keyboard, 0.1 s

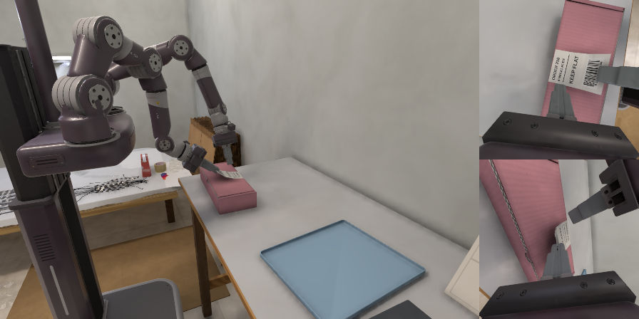R -110 398 995, 76 60 25, 57 -80 19, 0. L -55 395 1067, 20 93 -32, -93 7 -36, 0. Base. Camera 503, -1 34 94, 100 3 0

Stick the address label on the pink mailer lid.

R> a2 f4 s1 x1 L> d4 f5 s12
